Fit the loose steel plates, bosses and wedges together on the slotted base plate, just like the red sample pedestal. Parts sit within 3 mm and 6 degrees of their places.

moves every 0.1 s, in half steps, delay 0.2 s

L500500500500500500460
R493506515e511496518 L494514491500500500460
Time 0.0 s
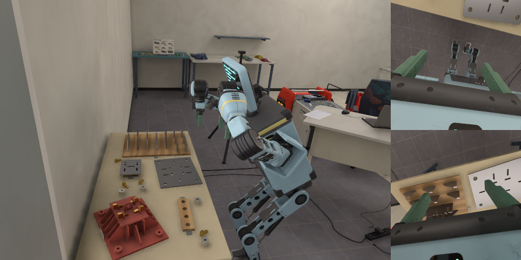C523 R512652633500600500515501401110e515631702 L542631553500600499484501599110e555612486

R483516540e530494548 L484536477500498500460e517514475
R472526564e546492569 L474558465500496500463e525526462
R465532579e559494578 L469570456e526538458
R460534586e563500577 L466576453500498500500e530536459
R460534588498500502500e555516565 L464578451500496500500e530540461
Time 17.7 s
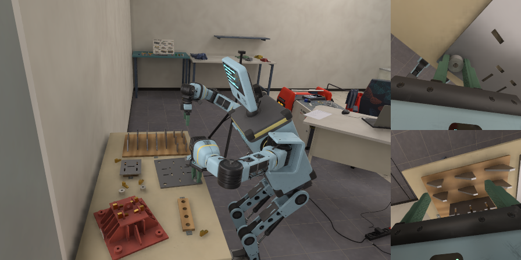C523 R494669674500600500516500401110e540638732 L513702559500600500430500571027e543646487

L500506500500500500517
hold
hold
hold
hold
hold
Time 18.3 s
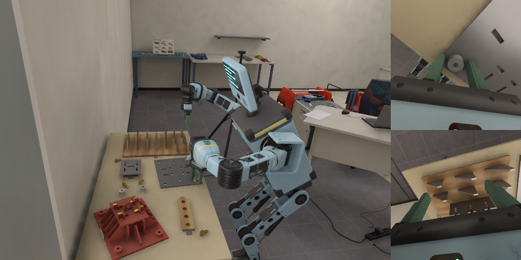C523 R494669674500600500516500401110e540638732 L513702559500600500430500571044e543646487

L500478500
L500448500
L500422500
L500408500e501450504
Re500502500 L498404502e503444507
L498408502
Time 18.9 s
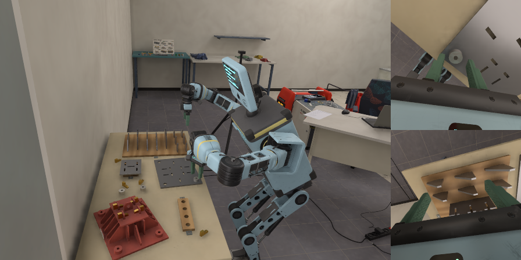C523 R494669674500600500516500401110e540638732 L513692559500600500430500571044e543641487

L500424502
L502444500
L500470500
hold
hold
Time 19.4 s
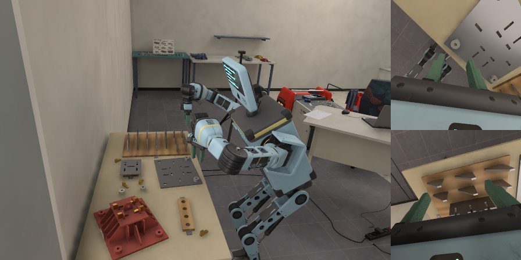C523 R494669674500600500516500401110e540638732 L513669559499600500430500571044e544629489

hold
hold
R500498500 L500500500
R500488500e492510497 L500488500e496510499
R500470500e485514491 L502470500e489514506
R500458500e484508487 L500456500e490504508
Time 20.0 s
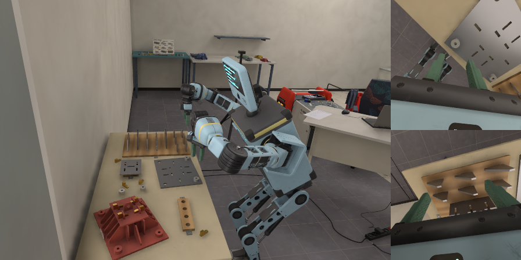C523 R494668674500600500516500401110e540638731 L513669559500600499430500571044e544629489

R500450500e486494487 L500452500500500502500e492496511
R500456500e494478491 L500456500e494494511
R500462500e503464496 L500462500e496490511
R500474500e508462501 L500474500500500498500e498494510
R498492500 L500492502e496510509
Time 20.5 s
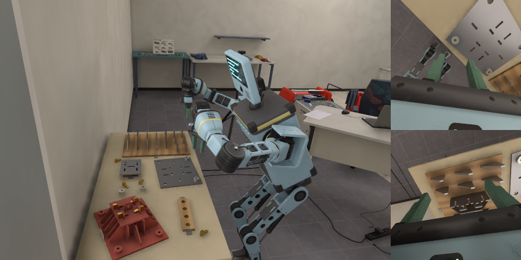C523 R494656674499600500515500401110e536637729 L513656559498600500430499571044e542630492

L500504500e497514506
Le497508504
hold
hold
hold
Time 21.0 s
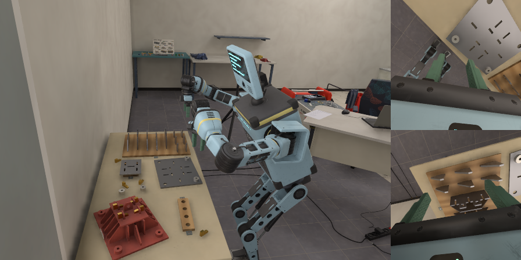C523 R494654674500600500515500401110e537632729 L513655559500600500430500571044e541631493

B507501500
B521502501
B536503502
B548503502
B555504502
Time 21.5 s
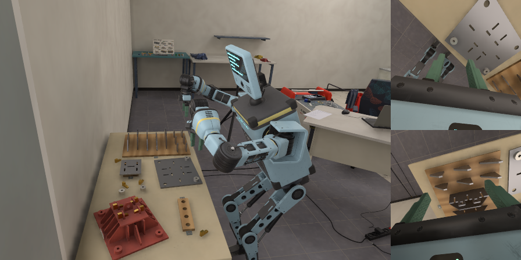C523 R487654672499600500516500401110e529632727 L506654557499600500430499571044e533631491

B555504502
B549504502
B539503502
L506498501500500500500 B525502502
L506496503 B510501501
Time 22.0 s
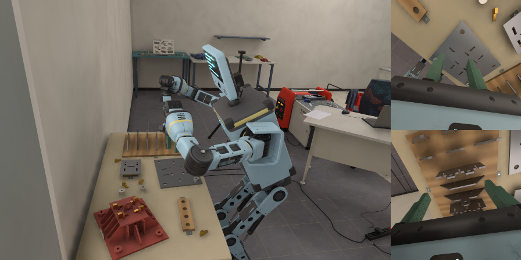C523 R460654665500600500516500401110e505632721 L479655549500600500429500570044e511631485

hold
L508496501
hold
hold
hold
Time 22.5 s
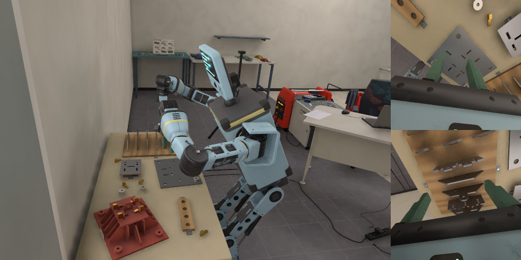C523 R457654663499600500517500401110e499632719 L477654548499600500429500570044e505631483

hold
hold
hold
hold
L481524491500500500508e508492489
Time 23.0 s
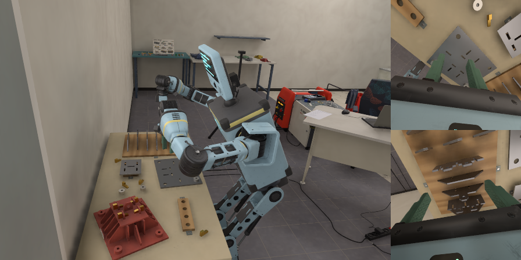C523 R456654663500600500517500401110e499632719 L476655548500600500429500570044e505631483

L463550481e513488482
L448568472e513484484
L440576471e508498489
L437578468e503520494
L439582469500502502500e495534503
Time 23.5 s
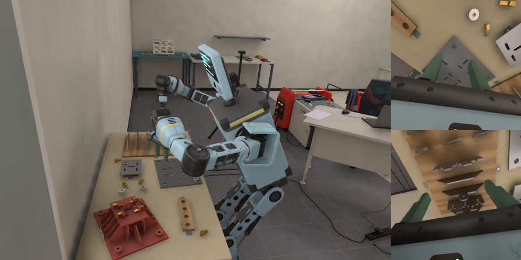C523 R456654663500600500517500401110e499632719 L465668543500600500429500570052e507629480

L438582470
L440578471
L449564477
L463550481
L479526490
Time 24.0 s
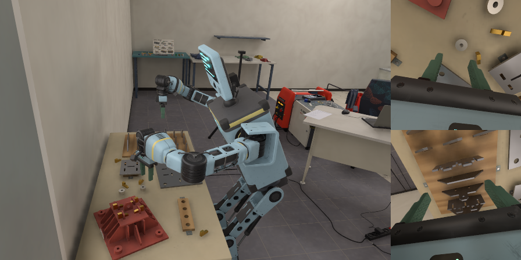C523 R456654663500600500517500401110e498632719 L450688536500600500429500571052e506637482

hold
L500500502
hold
hold
hold
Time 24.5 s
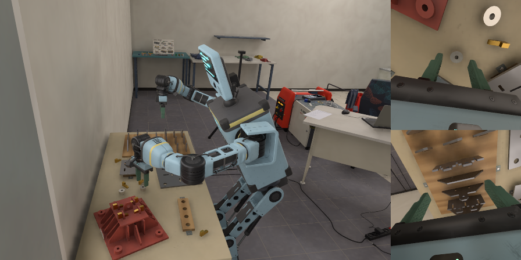C523 R456654663500600500517500401110e498632719 L447693535500600500429500571052e505640483

L499514504498502498500
L501530506
L501538504
L500534502
L500528500
L500522500
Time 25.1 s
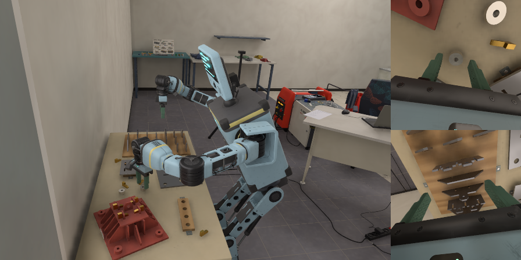C523 R456654663500600500517500401110e498632719 L447698535501600500430501571052e505643484

L500512500
hold
hold
L500500500500500500460
L500500500500500500460
L500500500500500500460e500494500
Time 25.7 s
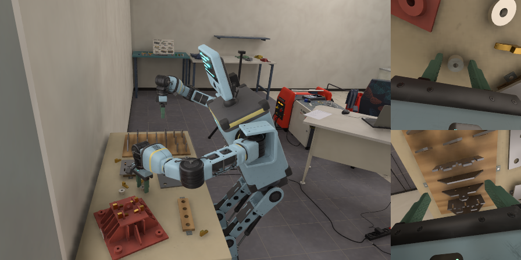C523 R456654663500600500517500401110e498632719 L447703536501600500430501571052e505645485

L500500500500500500463e500494500
Le500498500
hold
L500500500
hold
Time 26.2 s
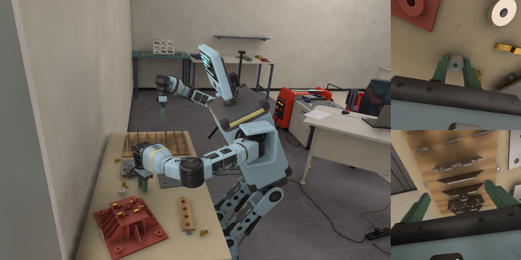C523 R456654663500600500517500401110e499632719 L447703536501600500430501571029e505645485

hold
L501474506
L501450514
L505456538
L513478563500500500500
L514492588e474492544
L516496603
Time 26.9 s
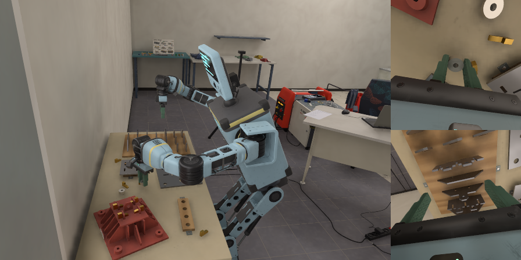C523 R456654663500600500517500401110e499632719 L447695539500600500430500571029e503642486

L519498607
L519500609
L519502609
L519500607e478498577
L519498607502500502500e481494582
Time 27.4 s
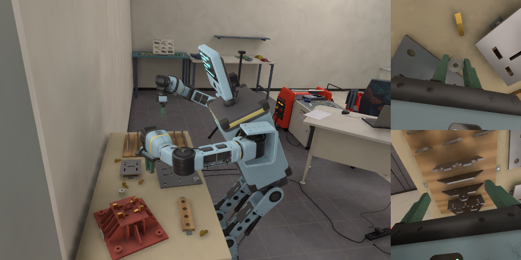C523 R456654663500600500517500401110e498632719 L452694567501600500430501571029e495642503

L518500605e487498581
L516502592e490500577
L513506575
L509514550
L505524527
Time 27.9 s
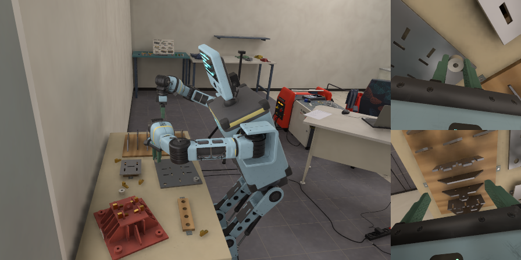C523 R456654663500600500517500401110e498632719 L458695597500600500430500571029e491642528

L502518511
hold
hold
L502508502
L502518502500500498500
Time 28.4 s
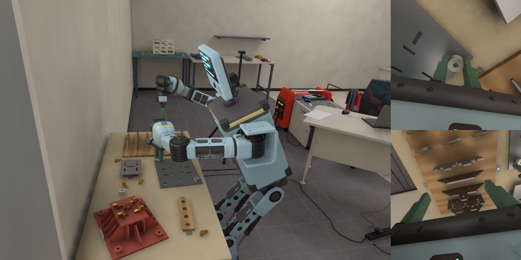C523 R456654663500600500517500401110e498632719 L459698603500600500430500571029e491644532

L502520500
L500516500
L500510500
hold
hold
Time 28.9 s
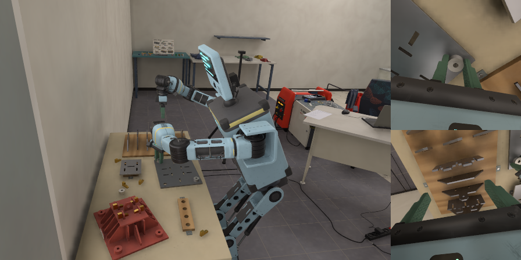C523 R456654663500600500517500401110e498632719 L459702603501600500430500571029e491646532

L500506500500500500515
hold
hold
hold
hold
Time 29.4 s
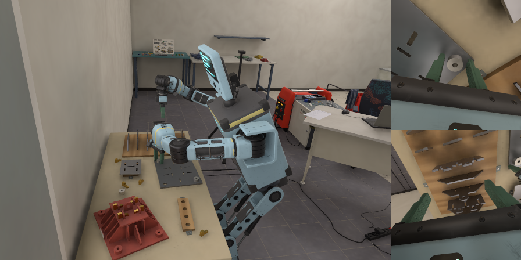C523 R456654663500600500517500401110e499632719 L459702603501600501430500571043e491646532

hold
L499484492
L495466483
L484464465
L474480444e499482459
L465488425
L459490411500500500508
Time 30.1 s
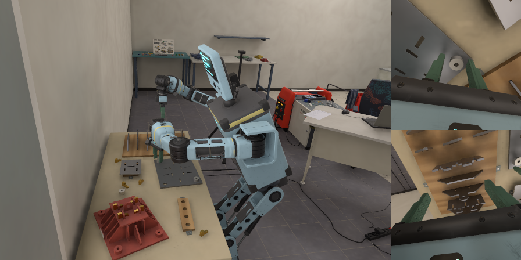C523 R456654663500600500517500401110e499632719 L457697599501600501430500571044e491643529

L456492407
L456492407
L456492405498500500500
L456492405e510486455
L456492407
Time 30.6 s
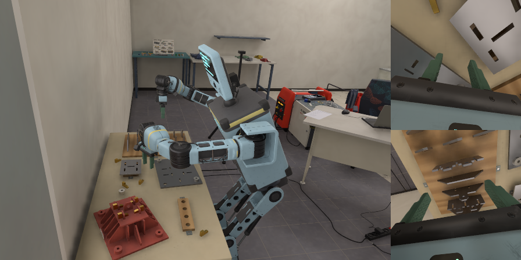C523 R456654663500600500517500401110e499632719 L445694573500600501430500571052e493641510

L456494407
L456496405
L456496405
L456496407
L457498411
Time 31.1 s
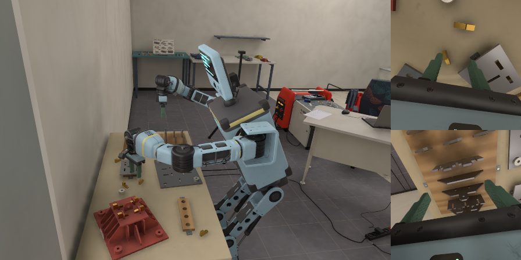C523 R456654663500600500517500401110e499632719 L434693550501600500430500571052e495639502

L465498426498500502500
L474500444
L485500471
L496500491
hold
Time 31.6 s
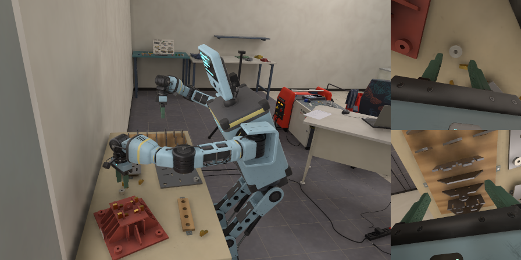C523 R456654663500600500517500401110e499632719 L423692528500600500430500571052e496639501

hold
L500516502e500500502
L501532504
L501538504
L502538502
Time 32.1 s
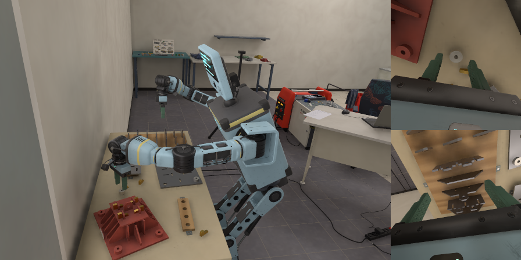C523 R456654663500600500517500401110e499632719 L423696527500600500430500571052e496639501

L500532500
L500524498
L500512500
L500504500
hold
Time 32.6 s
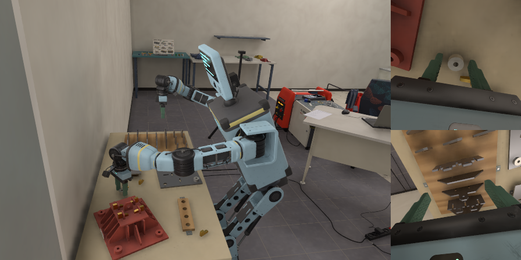C523 R456654663500600500517500401110e499632719 L423703528500600500430500571052e496643502

L500500500500500500460
L500500500500500500460
L500500500500500500460
L500500500500500500466
hold
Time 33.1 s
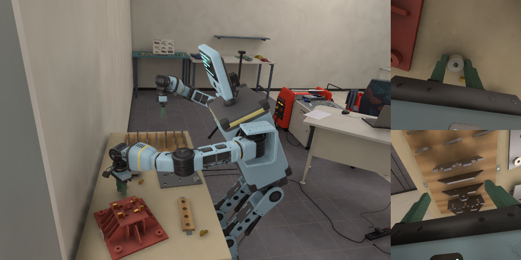C523 R456654663500600500517500401110e499632719 L423703528500600500430500571027e496643502

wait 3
L504474501
L511450506
L532454516
L556476526e521488449
L577492532e527496442
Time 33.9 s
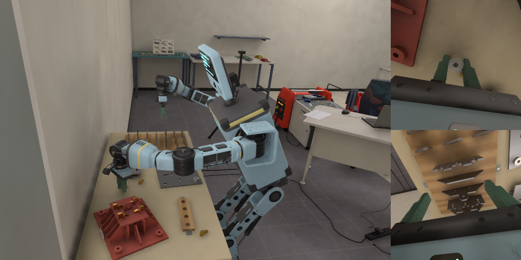C523 R456654663500600500517500401110e499632719 L424698528500600500430500571027e496641500

L592500539e530504445
L600500545e529506452
L602500545e525506462
L600502545503500496500e522506469
L596502544e516506477
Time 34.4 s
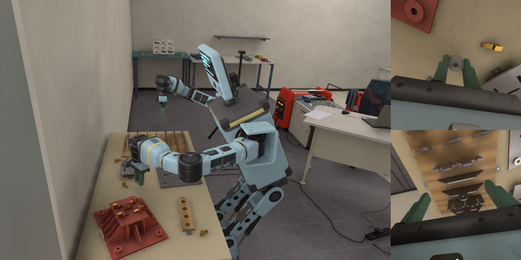C523 R456654663500600500517500401110e499632719 L445694537499600499430500571027e504640486

L587504538e511506486
L570506531
L545516520
L526528511
L511520506
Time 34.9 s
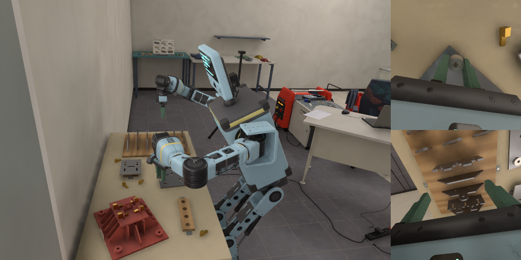C523 R456654663500600500517500401110e499632719 L469695547500600500430500571027e508642480

hold
hold
hold
L500508498
L500516498
L500518498
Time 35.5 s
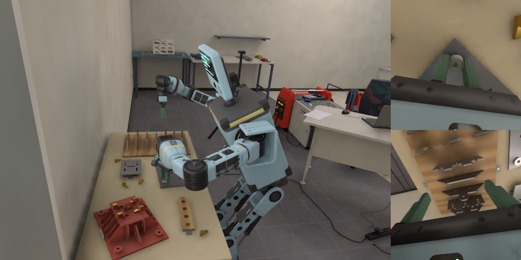C523 R456654663500600500517500401110e499632719 L473698549500600500430500571027e508644480

L500516500
L500510500
hold
hold
L500504500500500500517
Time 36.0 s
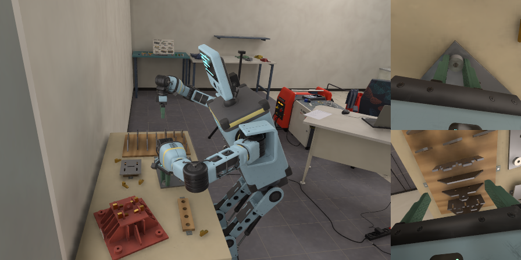C523 R456654663500600500517500401110e499632719 L473702549500600500430500571027e509646480

hold
hold
hold
hold
hold
R510510510500516500460e519492516 L501480492
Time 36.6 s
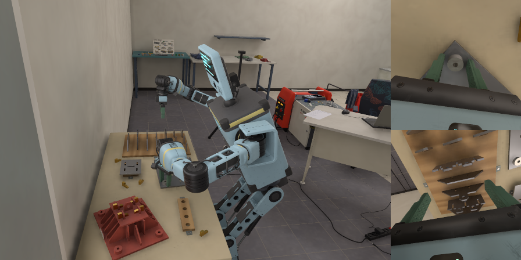C523 R456654663500600500517500401110e499632719 L473702549500600500430500571044e509646480

R522522522500534500460e537492529 L505456483
R531530530500546500460 L509448461
R536536535498552500460 L515454438
R538538537498556500460 L517456418
R538538537500558498460 L521454408e564470438
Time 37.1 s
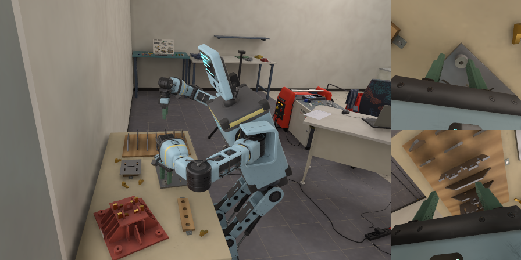C523 R461659669499600500490500401070e505631724 L474694542500600500430500571044e511642476

R538538537500558498460 L521454404
R538536537500556500460 L521454404
R538538537500556500472 L521454404
R538538537498558498500 L521454404
R538538537498558498500 L521454404
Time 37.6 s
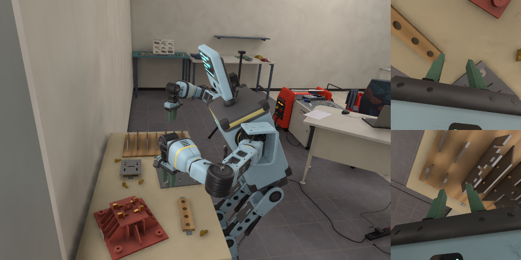C523 R472670679499600500439500420033e522633733 L480681517500600500430500571044e529636460

R538538537500556500500 L521456408
R538536537500556500500 L516464424e555484479
R536534535500554500500 L513472441
R529530530500544498500 L506486469
R520522522500532498500 L502496490
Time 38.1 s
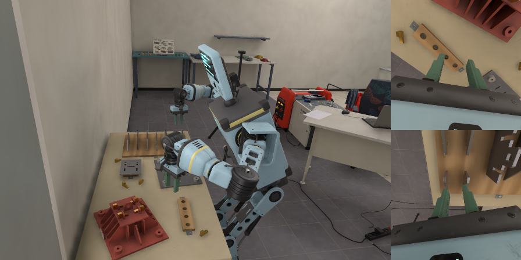C523 R483681690499600500405499468026e544630738 L485669492500600500430500571044e549631451

R510512512500518500500
hold
hold
hold
R504520503
R507540505
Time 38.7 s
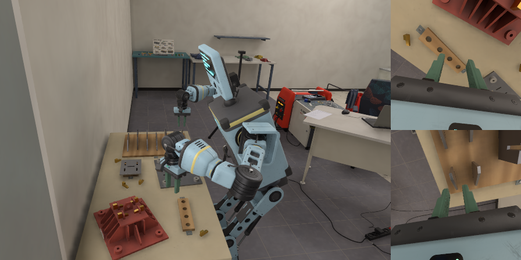C523 R486684693500600500401500483026e549628738 L486669490500600500430500571044e550631451

R506552503502500500500e502504500
R500554500e496510501
R498544500
R500530502
R502516500
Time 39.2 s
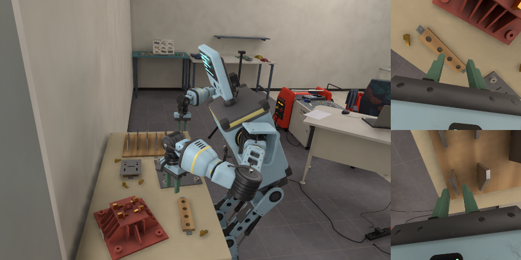C523 R487694693500600501401500483026e549629738 L486669490500600500430500571044e550631451

hold
R500500500
R500500500500500500474
hold
R500500500
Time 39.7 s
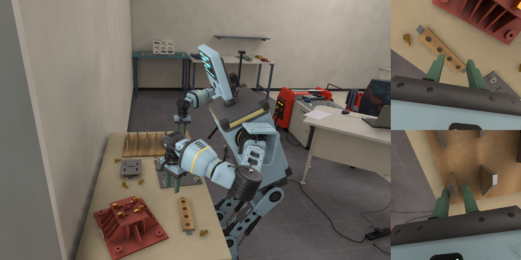C523 R487698694500600501401500483026e549629738 L486669490500600500430500571044e550631451

hold
hold
hold
R500478500
R498456498500498500500
R496452487500494500500
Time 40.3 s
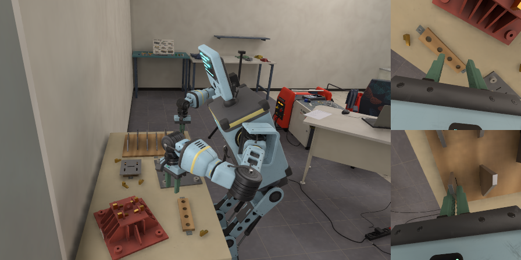C523 R487698694500600501401500483006e549629738 L486669490500600500430500571044e550631451

R493458470500490498500
R485462447500480498500
R479462425500470500500
R478460411500466500500
R479462405500464500500
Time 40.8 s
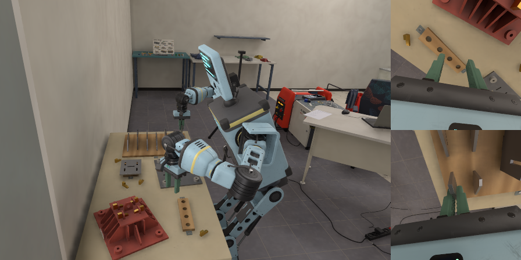C523 R485687687500600501403500474006e543630738 L486668491500600500430500571044e550631451

R479470403500464500500e389516464
R483478405498464500500
R485484406500464500500
R489490406500464500500
R489496404500464500500
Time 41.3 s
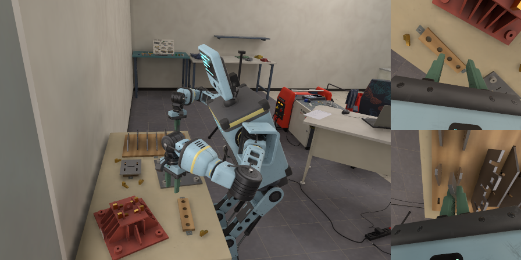C523 R479678659500600501419500441006e509636726 L486669490500600500430500571044e550631451

R489502403500462500500e412508423
R491506403500462500500e421506421
R491508405498464500500e431508418
R491510405498464500500e440510418
R493512405500464500500
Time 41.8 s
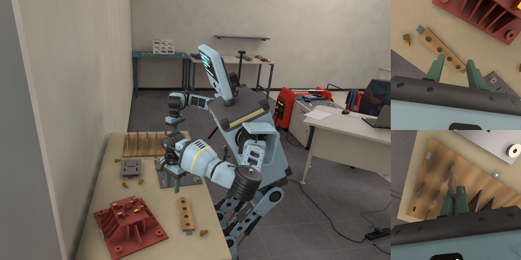C523 R477678632500600501445501416006e485639704 L486669490500600500430500571044e550631451

R493516405500464500500e453496412
R491518405498464500500e460486416
R491518405498464502500e467492413
R491518405500464502500e472502408
R491518405500464500500e478504407
